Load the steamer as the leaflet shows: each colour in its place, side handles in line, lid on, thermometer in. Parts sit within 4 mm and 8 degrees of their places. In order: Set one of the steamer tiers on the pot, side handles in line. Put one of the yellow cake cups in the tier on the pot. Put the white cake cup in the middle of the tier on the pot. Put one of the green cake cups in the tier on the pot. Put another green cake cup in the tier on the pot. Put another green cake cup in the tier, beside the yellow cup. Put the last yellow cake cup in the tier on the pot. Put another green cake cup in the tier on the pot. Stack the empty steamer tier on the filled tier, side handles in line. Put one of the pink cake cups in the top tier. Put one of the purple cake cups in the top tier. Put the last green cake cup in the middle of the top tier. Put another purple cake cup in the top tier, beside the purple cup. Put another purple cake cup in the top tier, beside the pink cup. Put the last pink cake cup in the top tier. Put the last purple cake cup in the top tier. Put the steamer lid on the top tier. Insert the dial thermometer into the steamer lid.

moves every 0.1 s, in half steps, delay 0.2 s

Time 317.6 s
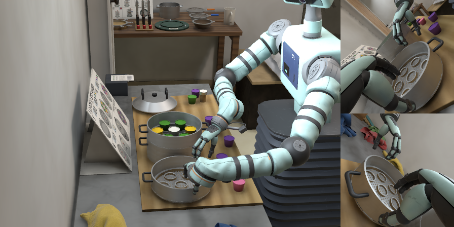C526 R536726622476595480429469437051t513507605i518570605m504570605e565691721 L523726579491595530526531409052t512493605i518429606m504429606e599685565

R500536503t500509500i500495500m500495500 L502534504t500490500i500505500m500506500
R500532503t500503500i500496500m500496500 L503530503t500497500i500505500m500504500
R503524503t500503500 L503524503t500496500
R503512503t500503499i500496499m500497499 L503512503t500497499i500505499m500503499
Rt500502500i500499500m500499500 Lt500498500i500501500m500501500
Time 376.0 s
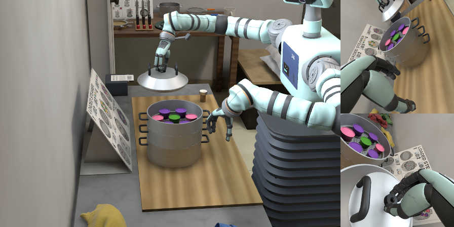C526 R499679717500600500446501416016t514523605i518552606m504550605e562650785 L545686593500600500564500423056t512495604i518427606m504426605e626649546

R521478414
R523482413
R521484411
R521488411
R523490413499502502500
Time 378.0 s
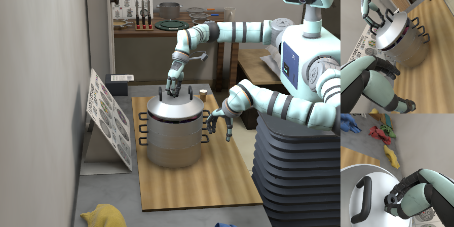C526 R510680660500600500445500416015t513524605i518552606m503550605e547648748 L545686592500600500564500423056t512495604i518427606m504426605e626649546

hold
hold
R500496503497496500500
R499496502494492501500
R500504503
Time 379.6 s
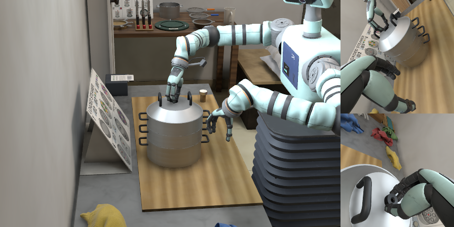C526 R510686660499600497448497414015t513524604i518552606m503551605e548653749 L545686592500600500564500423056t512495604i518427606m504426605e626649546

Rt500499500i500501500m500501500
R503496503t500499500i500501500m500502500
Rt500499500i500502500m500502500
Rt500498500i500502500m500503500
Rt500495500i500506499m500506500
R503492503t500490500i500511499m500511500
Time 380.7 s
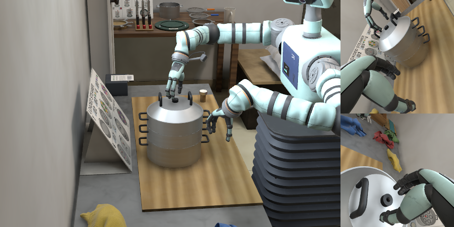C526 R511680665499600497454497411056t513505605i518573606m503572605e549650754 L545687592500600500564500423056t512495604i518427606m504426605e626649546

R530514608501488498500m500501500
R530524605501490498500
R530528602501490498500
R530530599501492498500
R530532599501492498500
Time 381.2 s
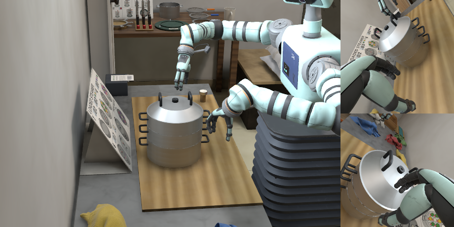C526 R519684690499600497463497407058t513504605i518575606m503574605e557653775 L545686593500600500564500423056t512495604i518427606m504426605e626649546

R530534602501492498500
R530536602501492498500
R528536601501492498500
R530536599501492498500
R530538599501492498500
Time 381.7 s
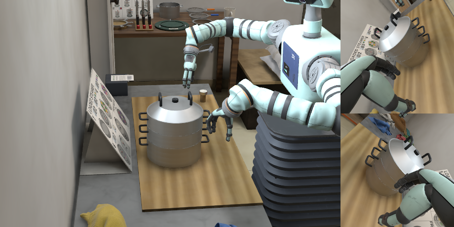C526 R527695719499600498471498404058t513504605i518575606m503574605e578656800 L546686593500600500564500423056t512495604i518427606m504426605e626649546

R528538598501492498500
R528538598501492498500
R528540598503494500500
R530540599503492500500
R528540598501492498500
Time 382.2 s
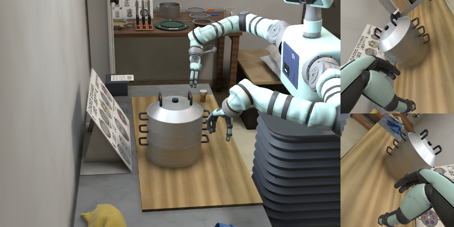C526 R535706746499600498478498403058t513504605i518575606m503574605e597652811 L546686593500600500564500423056t512495604i518427606m504426605e626649546

R528540598501492498500
R529540597503490500500
R529542597503490500500
R527540593501488498500e517500504
R523532576501486498500
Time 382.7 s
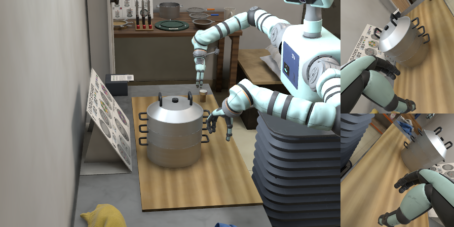C526 R543717772499600499486499401058t513504605i518575606m503574605e609648814 L546686593500600500564500423056t512495604i518427606m504426605e626649546

R516522552503486500500
R511512527
hold
hold
hold
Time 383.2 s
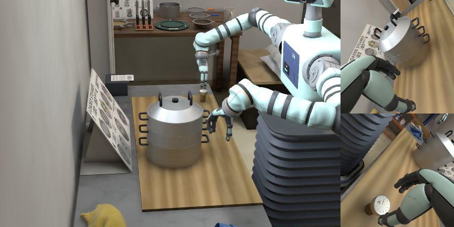C526 R547723785500600499495499400058t513504605i518575606m503574605e611650814 L545686593500600500564500423056t512495604i518427606m504426605e626649546

hold
hold
R501498498
R500498497
hold
hold
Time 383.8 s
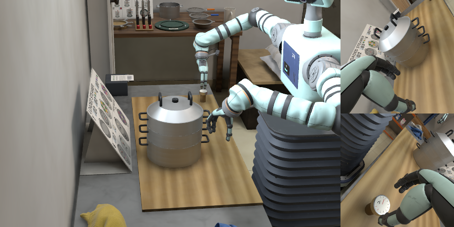C526 R546723784500600500495500400058t513504605i518575606m503574605e610650814 L546686593500600500564500423056t512495604i518427606m504426605e626649546

hold
R503522500
R504546501502498501500
R502544501
R501528498
R503512500
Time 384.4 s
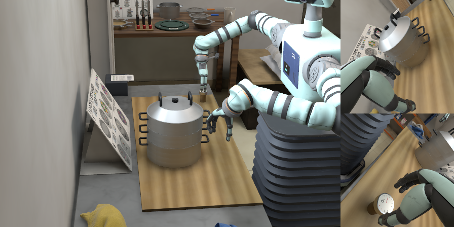C526 R546730784500600500496500400058t513504605i518575606m503574605e610656814 L546686593500600500564500423056t512495604i518427606m504426605e626649546

hold
R503498500
hold
Rt500501500i499499500m500497500
Rt500503500i499497500m500495500
R503500500498502499500m500495500
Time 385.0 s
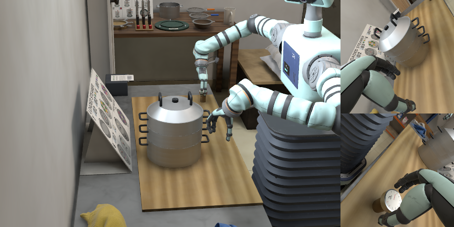C526 R546733784500600500496500400058t513504605i518575606m503574605e610657814 L546686593500600500564500423056t512495604i518427606m504426605e626649546

Rt500503500m500495500
Rt500503500i500497500m500495500
Rt500503500m500495500
Rt500503500i500497500m500495500
Rt500503500i500497500m500495500
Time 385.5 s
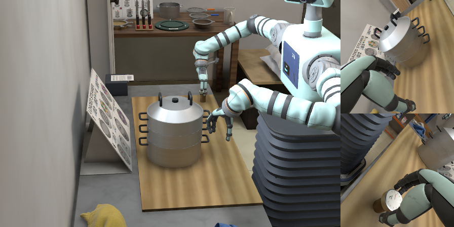C526 R547733784500600500495500400050t513507605i517571606m503567605e610658814 L545686593500600500564500423056t512495604i518427606m504426605e626649546

Rt500504500i500496500m500495500
Ri500495500m500495500
Rt500504500i500494500m500495500
Rt500505500i500494500m500499500
Rt500500499i500493499m500500499
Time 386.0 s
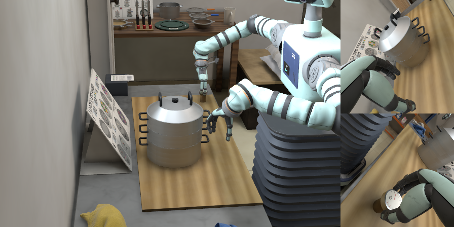C526 R547733784500600500495500400039t513512605i517566606m503561606e610658814 L545686593500600500564500423056t512495604i518427606m504426605e626649546

Ri500493499
R500494500t500507499i500495499m500496499
R500482500t501513499i500493499m500494499
R502464501
R503442500t501513498i500492498
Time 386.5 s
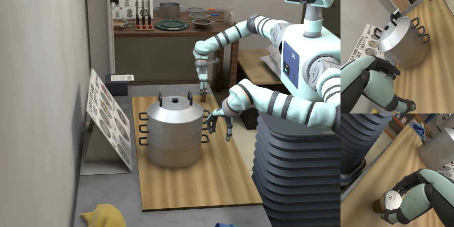C526 R546732784500600500495500400035t513512604i518560606m503559605e609657814 L545686593500600500564500423056t512495604i518427606m504426605e626649546

R501424496
R495418475t500513498
R488420449t500515497i499491498m501494498
R480432427t501517497i499490498
R477444414500500500500t501518497i499489498
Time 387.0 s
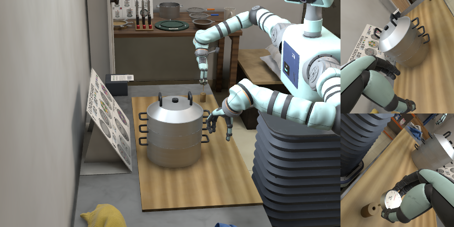C526 R545715781500600500495500400034t513514605i518560605m503559605e610644814 L546686593500600500564500423056t512495604i518427606m504426605e626649546

R475450407m500493498
R475454407
R475456407
R477458406
R476460403
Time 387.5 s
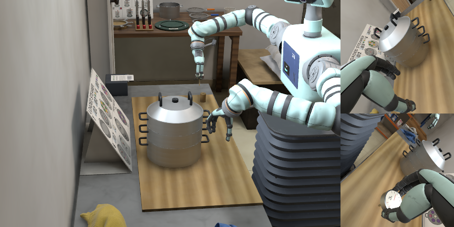C526 R538701757501600501495501400033t513514605i518560606m503559605e599649811 L545686593500600500564500423056t512495604i518427606m504426605e626649546

R475460404
R475460404
R475462404
R476462403
R476462403
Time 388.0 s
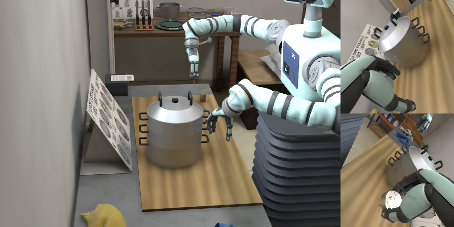C526 R531692733501600501495501400033t513514605i517560606m503559605e584654804 L545686593500600500564500423056t512495604i518427606m504426605e626649546

R475464404
R475466404
R475466404
R474468403
R474468403
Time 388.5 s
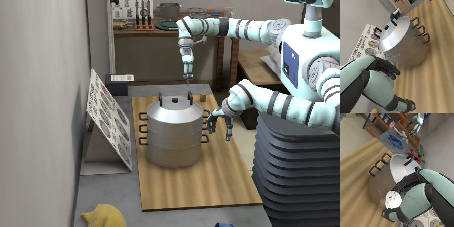C526 R522682703501600501495501400033t513514605i517560606m503559605e561653781 L545686593500600500564500423056t512495604i518427606m504426605e626649546

R474470403
R474470403
R475474407
R477478414
R480484427
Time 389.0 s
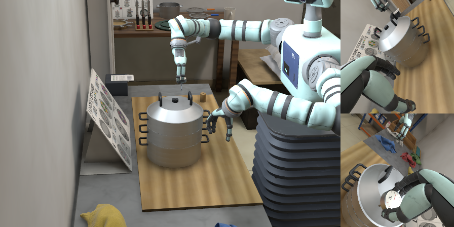C526 R514674676501600501495501400033t513514605i517560606m503559605e549648756 L545686592500600500564500423056t512495604i518427606m504426605e626649546

R485492446
R490500468
R495502488
Rt501515497i500491498m501494498
Rt500512498i500492498m501495498
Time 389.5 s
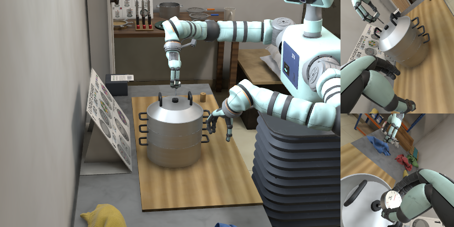C526 R510671659501600501495501400033t513514605i517560606m503559605e547645742 L545686592500600500564500423056t512495604i518427606m504426605e626649546

hold
hold
Ri499493498
hold
R503496505
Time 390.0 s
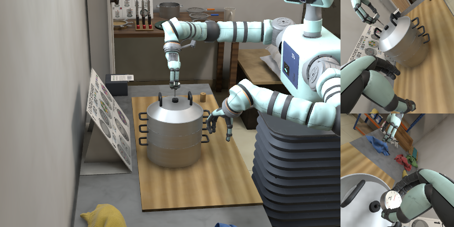C526 R509672659500600500495500400034t513513605i518560605m504559605e547646742 L545686592500600500564500423056t512495604i518427606m504426605e626649546

hold
hold
hold
R503504503500498500500
R505512504500496500500
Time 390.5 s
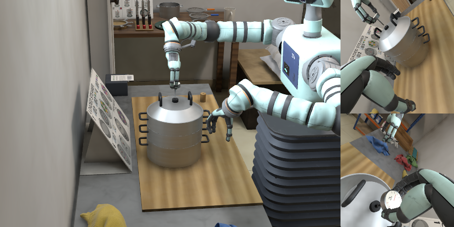C526 R510672660500600500495500400034t513513605i517560605m504559605e547646742 L545686593500600500564500423056t512495604i518427606m504426605e626649546

R503520505
R502526504
R503534503
R503538503
R503530503
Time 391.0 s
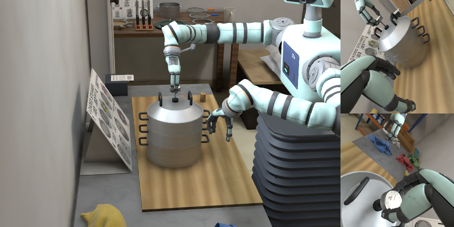C526 R510677660500600500497500400034t513513605i517560605m504559605e547650743 L545686592500600500564500423056t512495604i518427606m504426605e626649546

R503518503
R502506501
hold
hold
hold
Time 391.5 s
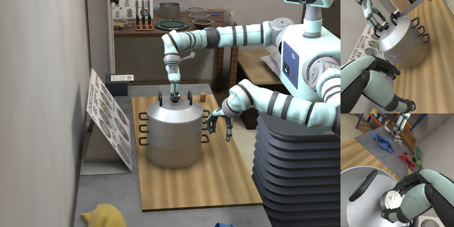C526 R510684660500600500497500400034t513513605i517560605m504559605e548653743 L545686592500600500564500423056t512495604i518427606m504426605e626649546

R500498503
Rt501513498i500493499
hold
hold
R502498501
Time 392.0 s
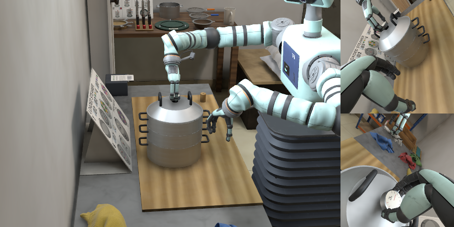C526 R510684660500600500497500400034t513514605i518560605m504559605e548653743 L546686592500600500564500423056t512495604i518427606m504426605e626649546

R500498500500498500500
hold
hold
hold
Rt500506499i500496499m500497499
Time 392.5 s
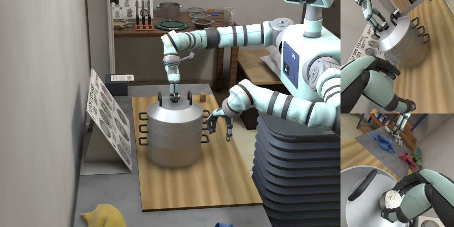C526 R509684660500600500498501400034t514513605i518560605m504559605e548653742 L546686592500600500564500423056t512495604i518427606m504426605e626649546

R502496501500498500500t500501500i500500501m500499500
Rt500499500i500501500m500501500
Rt500499500i500502500m500502500
Rt500498500i500502500m500503500
Rt500498500i500503500m500503500
Rt499493500i500509500m500510500
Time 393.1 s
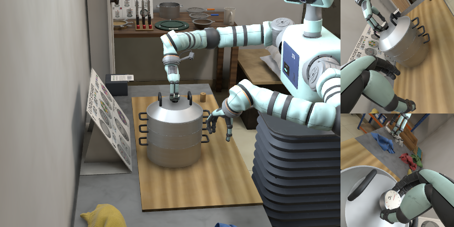C526 R509684659501600501498501400038t514511605i518562606m503560605e548653742 L545686592500600500564500423056t512495604i518427606m504426605e626649546

R502494504t499493500i500511500m500512500
R503476505499502502500t499495500
R507456514499508502500t500499500
R517458548500516500500
R528470583498522499500
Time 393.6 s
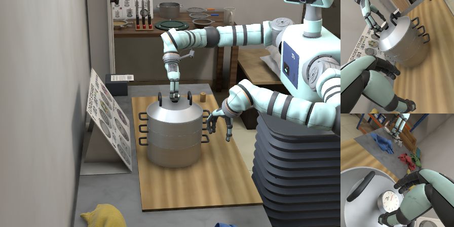C526 R510679660500600500496500400057t513504605i518574606m503573605e547651744 L545686592500600500564500423056t512495604i518427606m504426605e626649546

R533488602498520499500e521490610
R536500607501518498500e529494607
R537508606501516498500e538502601
R536512605500514497500
R534514603500514497500
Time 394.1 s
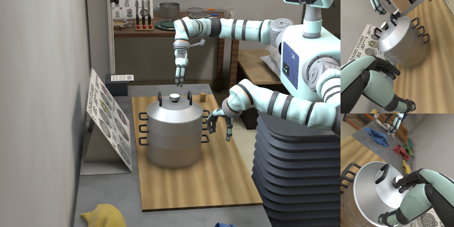C526 R517676683499600500479500402057t513505605i518574606m503574605e552649766 L545686593500600500564500423056t512495604i518427606m504426605e626649546

R534516603501514498500
R536518605501514498500
R536520605501514498500
R534522603501516498500
R532522599500518497500
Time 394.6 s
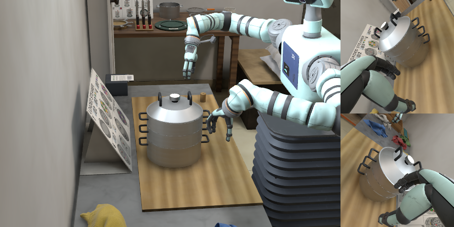C526 R528682714499600499464499407057t513505605i518574606m503574605e574648797 L545686593500600500564500423056t512495604i518427606m504426605e626649546

R526516578500520497500
R520510555501520498500
R513506529501512498500
hold
hold
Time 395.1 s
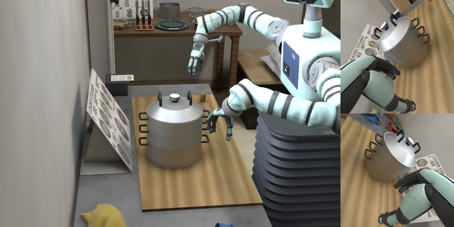C526 R534686732500600499450499414057t513505605i518574606m503574605e592642808 L546686593500600500564500423056t512495604i518427606m504426605e626649546

hold
hold
hold
hold
hold
hold
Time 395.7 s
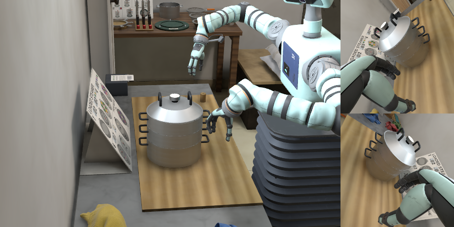C526 R534686732500600499450500414057t513505605i518574606m503574605e592642808 L545686593500600500564500423056t512495604i518427606m504426605e626649546

hold
hold
hold
hold
hold
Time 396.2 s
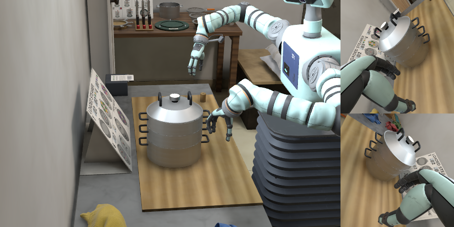C526 R534686732500600499450500414057t513505605i518574606m503574605e592642808 L545686593500600500564500423056t512495604i518427606m504426605e626649546

hold
hold
hold
hold
hold
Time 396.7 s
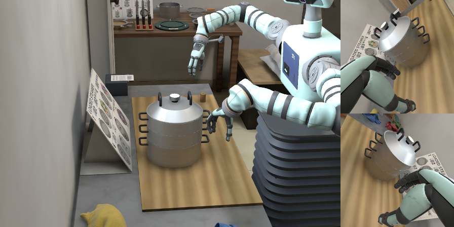C526 R534686732500600499450500414057t513505605i518574606m503574605e592642808 L545686593500600500564500423056t512495604i518427606m504426605e626649546

done
